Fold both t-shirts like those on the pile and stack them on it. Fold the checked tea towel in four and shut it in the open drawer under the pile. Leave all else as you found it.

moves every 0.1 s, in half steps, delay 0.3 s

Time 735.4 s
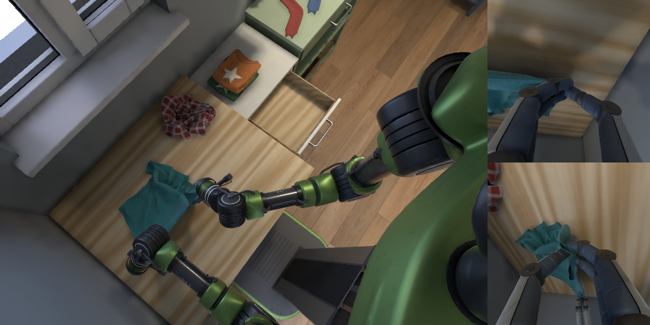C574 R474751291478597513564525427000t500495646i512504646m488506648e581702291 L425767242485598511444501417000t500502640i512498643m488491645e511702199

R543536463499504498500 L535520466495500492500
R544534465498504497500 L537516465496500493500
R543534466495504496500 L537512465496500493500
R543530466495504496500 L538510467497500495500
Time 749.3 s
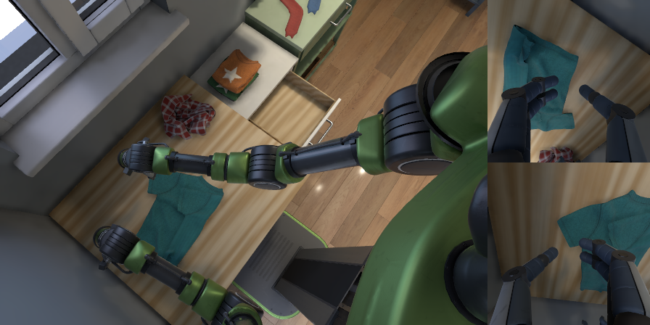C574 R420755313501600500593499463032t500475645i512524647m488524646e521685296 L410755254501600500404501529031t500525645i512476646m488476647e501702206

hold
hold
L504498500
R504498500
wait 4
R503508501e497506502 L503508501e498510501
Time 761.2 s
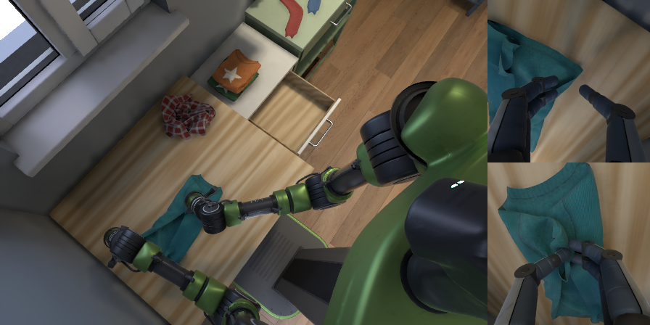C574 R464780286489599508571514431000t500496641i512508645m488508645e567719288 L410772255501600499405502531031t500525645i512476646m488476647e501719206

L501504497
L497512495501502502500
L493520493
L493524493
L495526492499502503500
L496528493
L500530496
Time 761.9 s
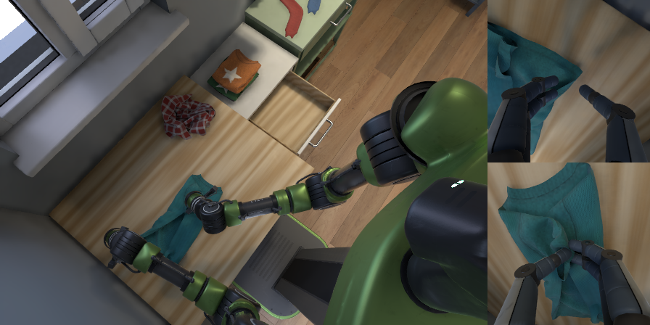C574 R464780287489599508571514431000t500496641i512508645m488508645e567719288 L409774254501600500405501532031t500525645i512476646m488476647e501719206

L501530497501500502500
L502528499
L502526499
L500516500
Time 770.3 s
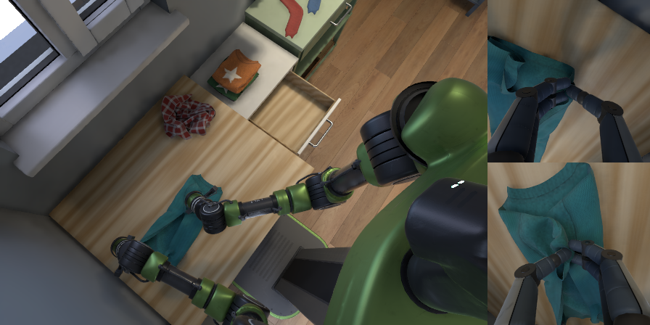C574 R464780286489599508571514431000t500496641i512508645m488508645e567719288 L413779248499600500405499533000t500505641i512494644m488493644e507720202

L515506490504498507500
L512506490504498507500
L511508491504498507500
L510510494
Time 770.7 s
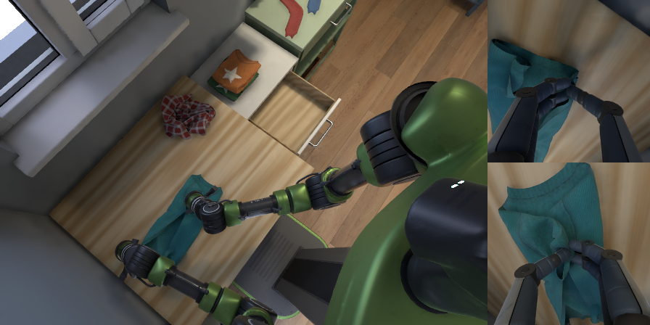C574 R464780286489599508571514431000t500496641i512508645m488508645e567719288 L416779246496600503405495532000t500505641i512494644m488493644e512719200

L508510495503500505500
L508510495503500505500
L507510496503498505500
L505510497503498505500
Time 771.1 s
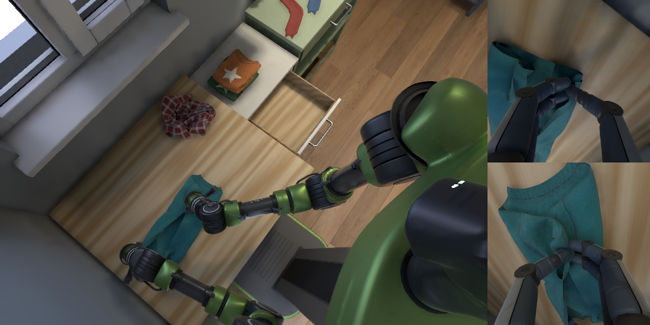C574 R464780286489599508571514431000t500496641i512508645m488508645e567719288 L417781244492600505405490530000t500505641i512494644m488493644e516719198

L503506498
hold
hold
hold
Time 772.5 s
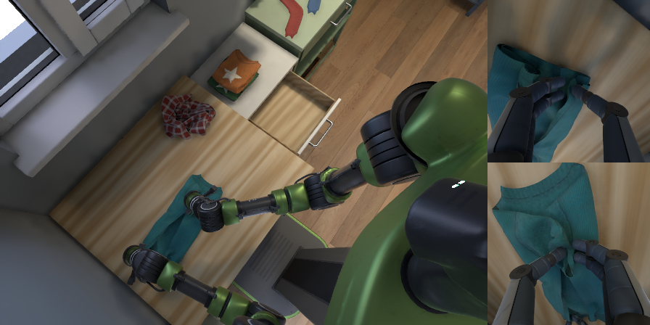C574 R465780285494600504572507431016t500483644i512517646m488517646e565719288 L419783243494600504405493530016t500517644i512483645m488483646e517719197

R507498493493500488500t500501500 L508496497494500490500
R506496494493500488500m500499500 L508494497494500490500i500501500
R506496494492500491500 L509494499494500490500
R508498495492500491500 L511496498494500490500
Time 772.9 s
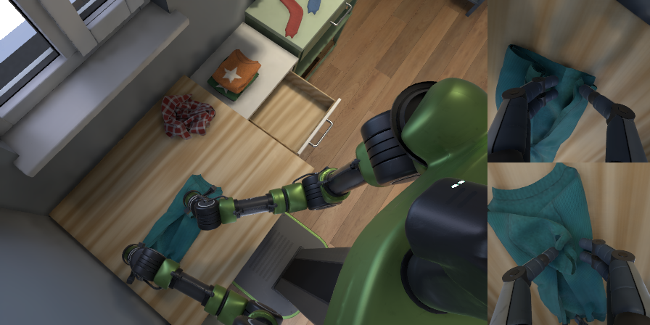C574 R466780284500600500572500430031t500475646i512524647m488524647e564719288 L421782242500600500405500530031t500525646i512476647m488477646e515719198

R514498492 L511496495496498493500
R517498489 L515498493
R521498489 L518498491499498498500
R523498488 L520498490500498500500
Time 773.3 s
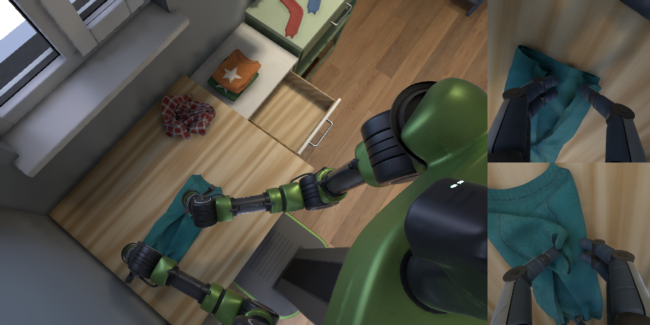C574 R467780283506600495572492431030t500476646i512523647m488523647e562719287 L422782242506600496405507530030t500524646i512477647m488477646e513719199

R523500488 L520498490500496500500
R522500486 L518500491
R520500487 L518500491498496501500
R521500489 L517500489
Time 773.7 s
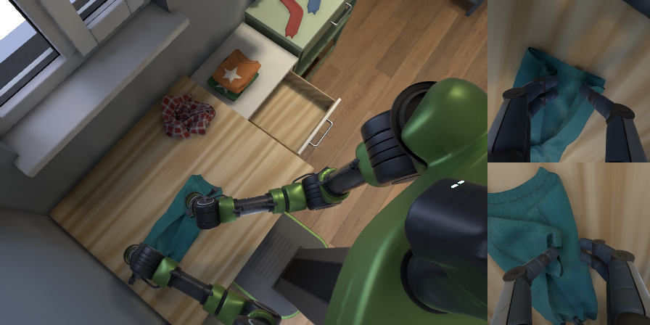C574 R470779281507600495572491431030t500476646i512523647m488523647e564719288 L425782241507600496404508528030t500524646i512477647m488477646e514719199

R523498488 L517498489
R522498486 L517498489500498500500
R522498486 L518498491500496500500
R521500489 L518500491
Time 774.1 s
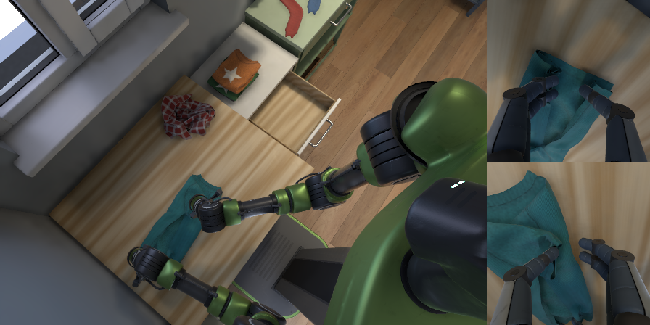C574 R474780279507600495572491431030t500476646i512523647m488523647e566719288 L428782239507600495404508526030t500524646i512477647m488477646e517719197

L513500494
R507498496
hold
L502498499
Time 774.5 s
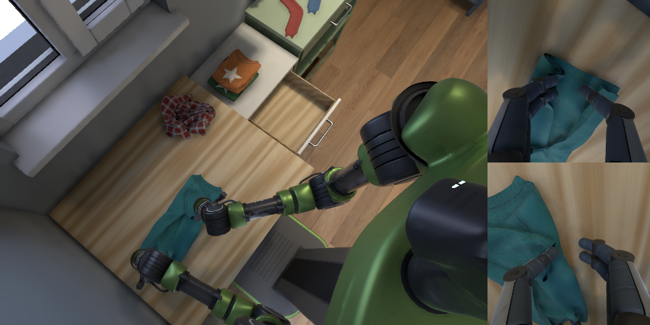C574 R477780277507600495572491431030t500476646i512523647m488523647e569720288 L431782237507600495403508525030t500524646i512477647m488477646e520718196

R502500499
hold
hold
hold
R502500499
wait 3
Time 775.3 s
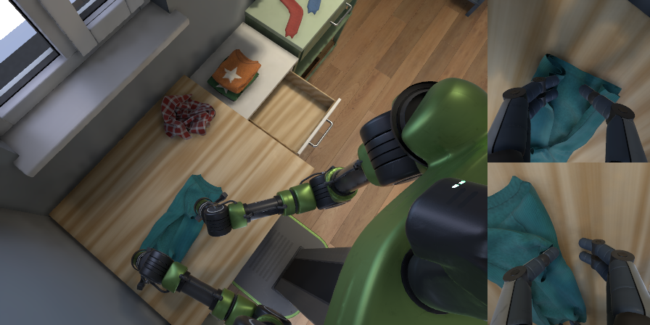C574 R478780276507600495572491431030t500476646i512523647m488523647e570720288 L431782237507600495403508524030t500524646i512477647m488477646e520718195

R502482499 L503488501501496502500t500502500i500498500m500498500
R502464499 L503478501502490503500
R502448499 L502468499503486505500
R503444501 L503464498503484508500
R503446501 L503464498503484508500
R503448501500502500500 L504464500503482508500
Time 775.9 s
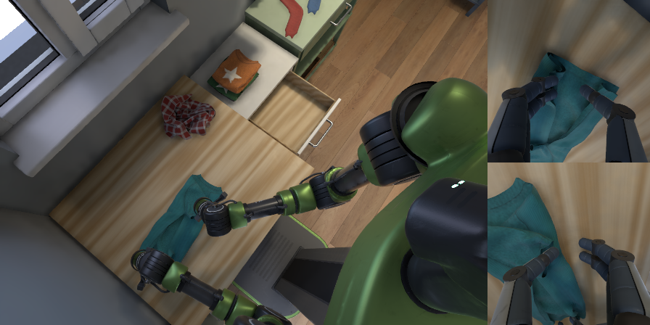C574 R477776276507600495572491431030t500476646i512523647m488523647e570720288 L431780237506600496403507521033t500526646i512476647m488475646e521718195

R502452503501502502500 L502466499504476507500
R500452507500504504500 L502470499503472505500
R498454515501504506500 L500472500502464503500
R497454521 L501474502501460502500
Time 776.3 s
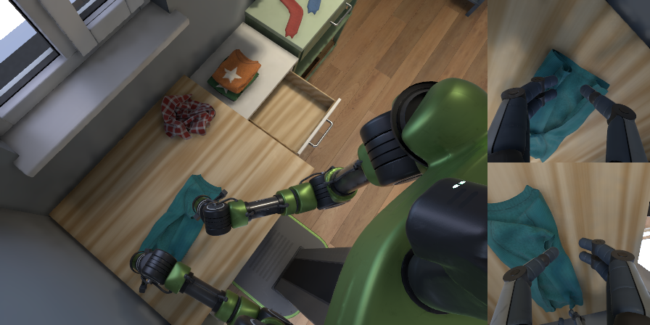C574 R478767276507600495571491430030t500476646i512523647m488523647e570720288 L431774237502600499401502511034t500526646i512475647m488475646e523718193

R495456529500504504500 L499474503500456500500
R492456536501504506500 L498474501500456500500
R493458545501504506500 L498474501498454501500
R491460550501504506500 L499476498498454501500
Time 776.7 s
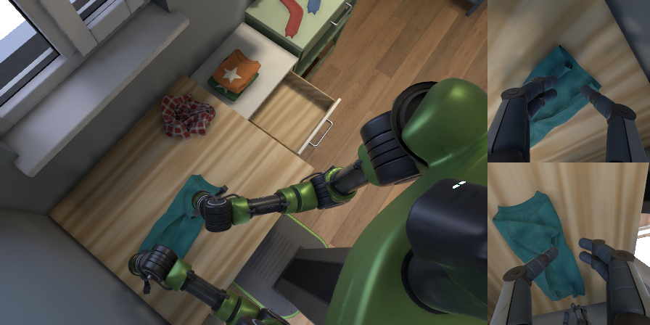C574 R477759279504600495570494429030t500476646i512523647m488523647e570720288 L431769237500600501401500489034t500526646i512475647m488475646e522718193

R488462557501504506500 L498478501500454500500
R487466562501504506500 L498480501499456498500
R485468566501504506500 L497482502499458498500
R487474570500502504500 L496484500499458498500
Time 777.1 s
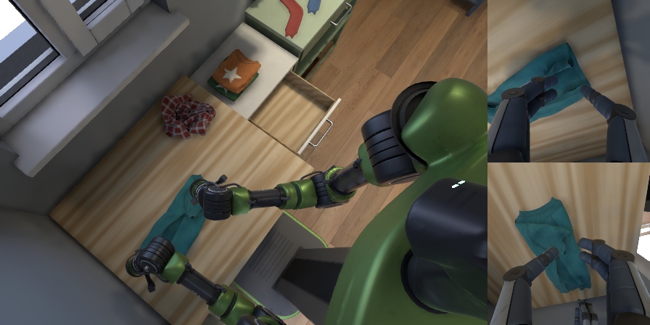C574 R475752287500600495568497427030t500476646i512523647m488523647e569720289 L430765237500600500407500462034t500526646i512475647m488475646e518719195

R485478571500502504500 L496488500500460500500
R486482572501502506500 L497490499500460500500
R485486571501504506500 L498490501500464500500
R485488571501504506500 L498492501500466500500
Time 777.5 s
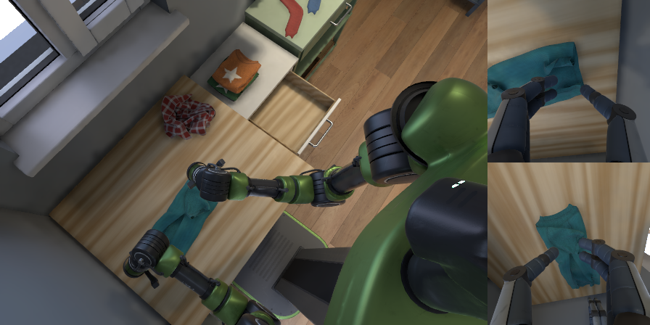C574 R472747299497600496567499426030t500476646i512523647m488523647e567719289 L429762237500600500420500439034t500526646i512475647m488475646e513719198

R485492566 L498496501500470500500
R488496560502502503500 L496498500500472500500
R492498540
L500498500
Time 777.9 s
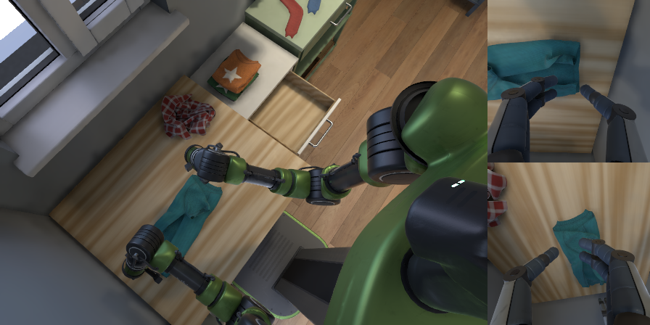C574 R469744312494600496566501425030t500476646i512523647m488523647e565719291 L429760238500600500436500423034t500526646i512475647m488475646e509720200

L502498499500498500500
hold
hold
hold
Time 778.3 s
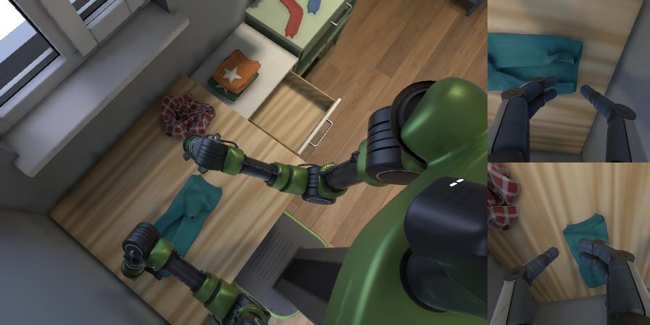C574 R468744318493600497565502424030t500476646i512523647m488523647e563719292 L428760238500600500444500417034t500526646i512475647m488475646e507720202

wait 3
R502494499 L500494500
R502482499e500484500 L502482499e497484502
R502464499e500466500 L502466499e497466502
R502448499e498452501 L502448499e497452502
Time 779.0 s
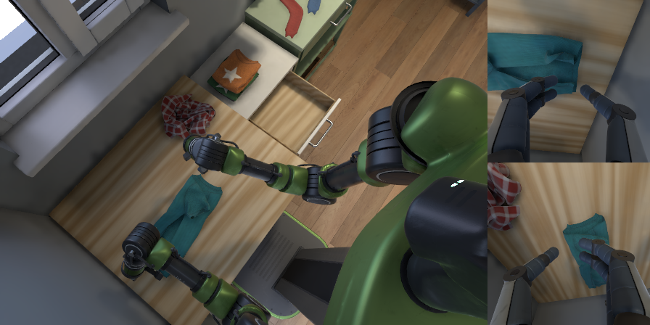C574 R468744318493600497565502424030t500476646i512523647m488523647e563719292 L428760238500600500444500417034t500526646i512475647m488475646e507720202

R503440498e496448500 L503440501e497448502
R503440501e497448502 L503440501e497448502
R503444501e498448501 L503442501e497448502
R503446501e498448501 L502446499e497448502
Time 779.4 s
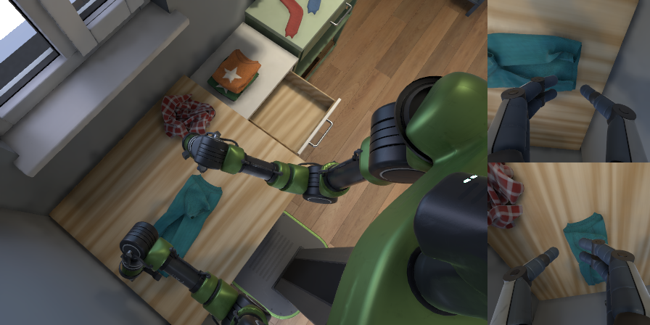C574 R468739318492600497565503424030t500476646i512523647m488523647e563714292 L428755238500600500444500417034t500526646i512475647m488475646e507715202

R502452499e500448500 L502450499e498448501
R502462499e504450500 L502462499e500450500
hold
hold
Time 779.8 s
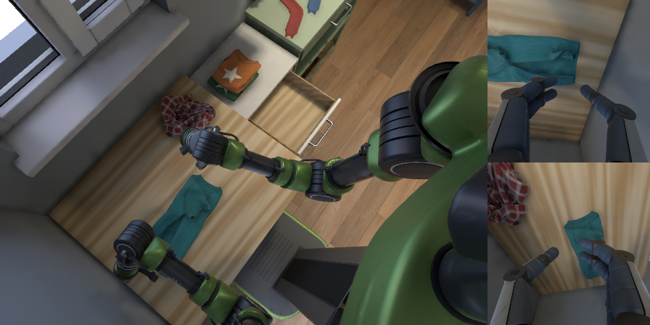C574 R468729318492600497565503424030t500476646i512523647m488523647e562705292 L428745238500600500444500417034t500526646i512475647m488475646e506706202

hold
hold
R502496499
hold
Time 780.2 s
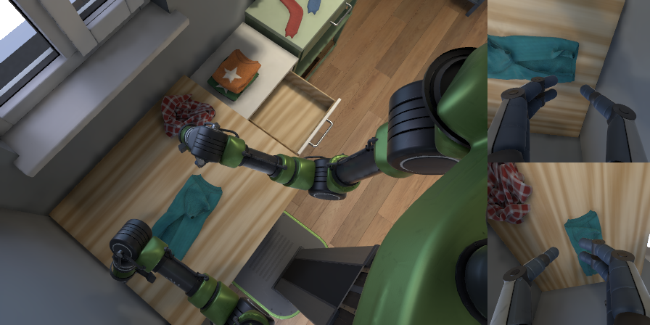C574 R468724318493600497565502424030t500476646i512523647m488523647e563699292 L428741238500600500444500417034t500526646i512475647m488475646e507700202

L502500499
L501514497
L501528497
L500542496
L500550496
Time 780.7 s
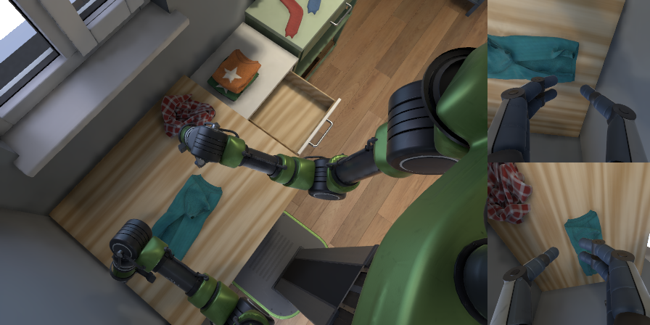C574 R468724318493600497565502424030t500476646i512523647m488523647e563699292 L428741238500600500444500417034t500526646i512475647m488475646e507700202

L500558496502498499500
L500562496
L500564496
L500566496502500499500
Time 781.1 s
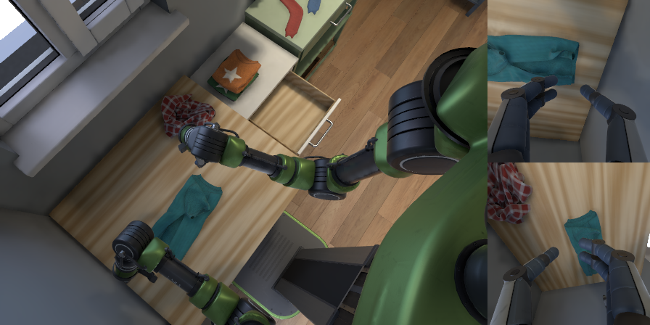C574 R468724318493600497565502424030t500476646i512523647m488523647e563699292 L427747237500600500444500417034t500526646i512475647m488475646e507700202

L501568497
L501568497
L501568497502498499500
L501566497
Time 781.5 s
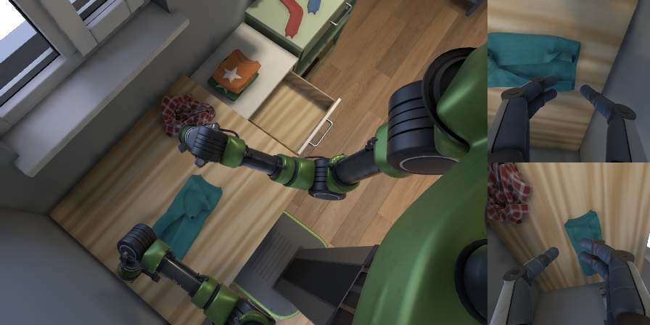C574 R468724318492600497565502424030t500476646i512523647m488523647e563699292 L427759237501600501444502417034t500526646i512475647m488475646e507700202

L502562499
L502558499
L502552499
L502544499
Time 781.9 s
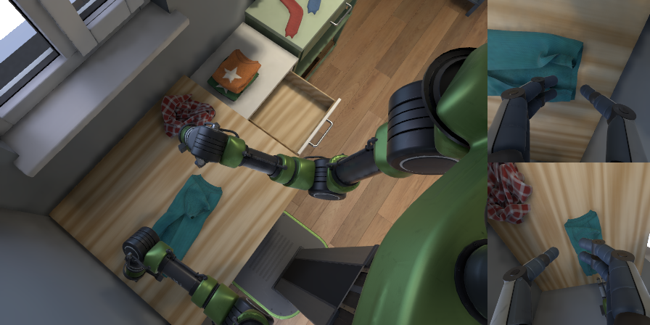C574 R468724318492600497565502424030t500476646i512523647m488523647e563699292 L427771236502600502445503416034t500526646i512475647m488475646e506700203

L502526499
hold
hold
hold
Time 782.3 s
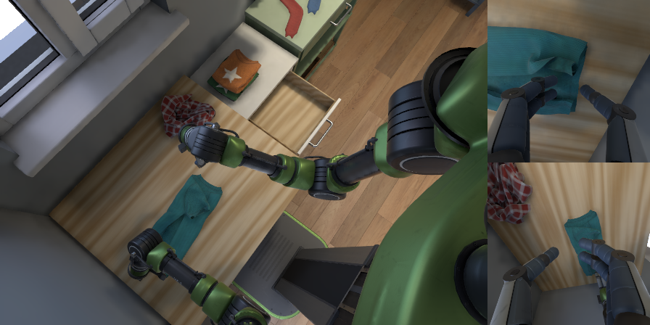C574 R468724318492600497565502424030t500476646i512523647m488523647e563699292 L427780236502600502445503416034t500526646i512475647m488475646e504700204

hold
L502500499
L502502499
L503504501
L503506501
L503506501
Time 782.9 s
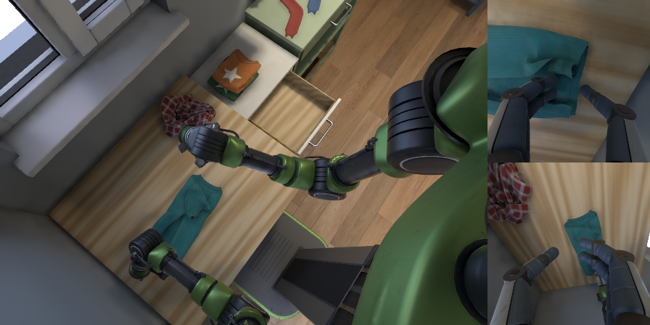C574 R468724318493600497565502424030t500476646i512523647m488523647e563699292 L427782236502600502445503416034t500526646i512475647m488475646e504700204

L502506499
L502506499
L502506499
L502506499
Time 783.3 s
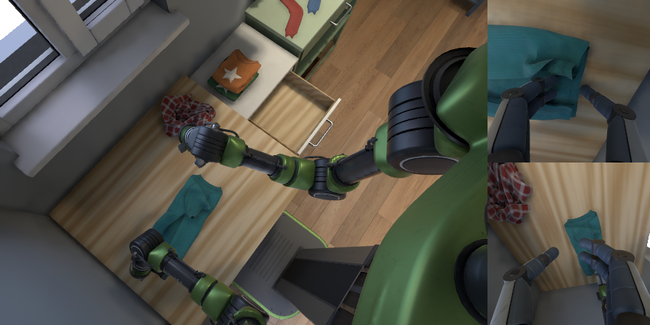C574 R468724318493600497565502424030t500476646i512523647m488523647e563699292 L427783236502600502445503416034t500526646i512475647m488475646e504700204

L502506499
L503506501
hold
L502504499
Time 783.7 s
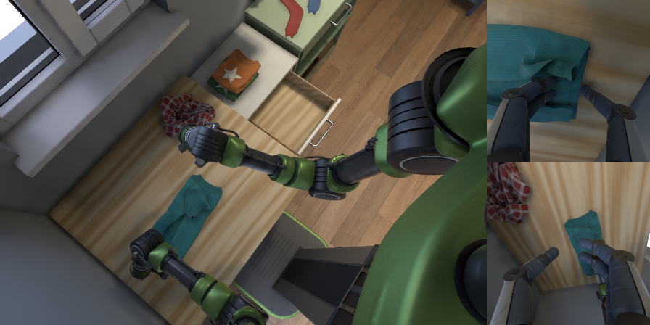C574 R468724318492600497565502424030t500476646i512523647m488523647e563699292 L427785236502600502445503416034t500526646i512475647m488475646e503700205

Li500499501
hold
L502504499
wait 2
Lt500499500i500499501
L503504501t500495499i500502500m500503500
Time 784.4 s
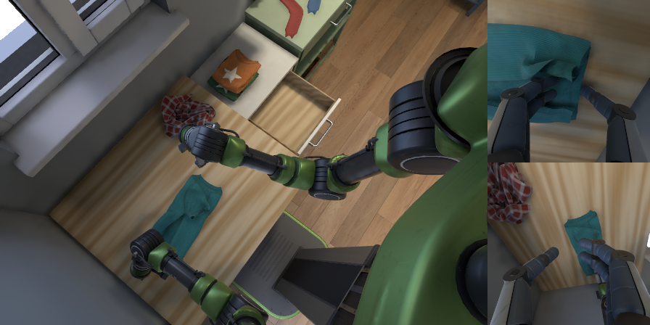C574 R468724318492600497565502424030t500476646i512523647m488523647e563699292 L427785236502600502445503416034t500526646i512475646m488475646e503700205

L504504502t500489496i500507498m500508498
L505504504t500481493i500514496m500514496
L505502504t500476489i500520494m500520493
L505502504
L505502504t500487495i500513497m500512496
L507502503t500494499m500508498
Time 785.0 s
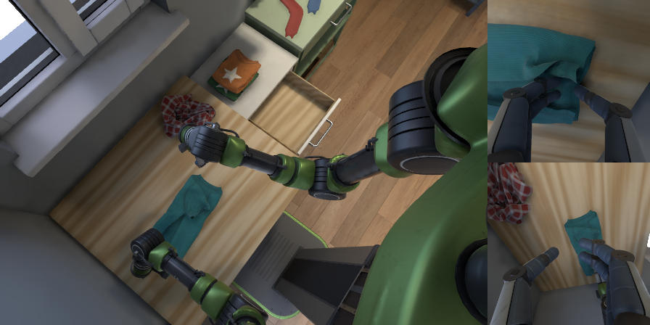C574 R468724318492600497565502424030t500476646i512523647m488523647e563699292 L427785237502600502445503416012t500513641i512483643m488484644e503700205

L505502504
L505502504t500492498i500509497m500509498
L505504504i500509497
L505504504t500490496i500510496m500510496
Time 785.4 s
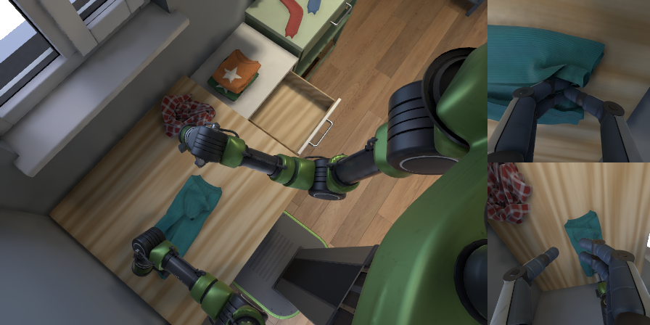C574 R468724318492600497565502424030t500476646i512523647m488523647e563699292 L428786238502600502445503416000t500503638i512493642m488493642e503700205

L507504503t500489495i500512496m500511496
L507504503
L507504503t500488494
L506506506i500512495m500510495
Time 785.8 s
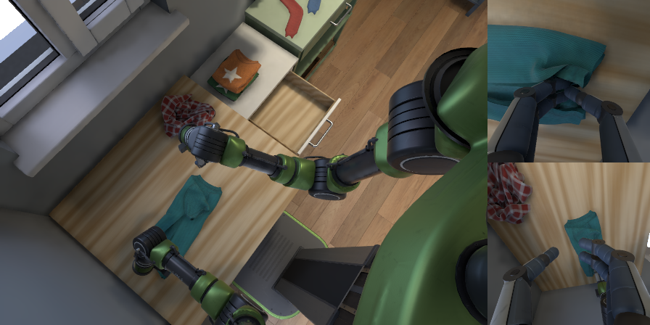C574 R468724318492600497565502424030t500476646i512523647m488523647e563699292 L428786238502600502445503416000t500502639i512493643m488495643e503700205

Lt500487494i500512495m500511495
L505504504
hold
Lt500486493i500513494
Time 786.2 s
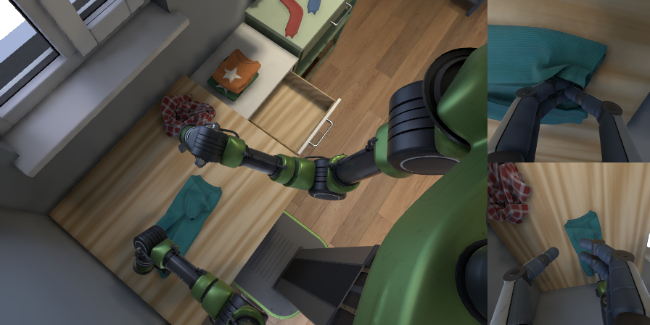C574 R468724318492600497565502424030t500476646i512523647m488523647e563699292 L429786239502600502445503416000t500502639i512494643m488496643e503700205

Lm500511494
hold
Li500514494
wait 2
R497492511493512507500 L504500500
R495484522485524514500 L506494501501500502500
R493478530480534517500 L507488503
R495476534478536518500 L508484505499500503500m500512494
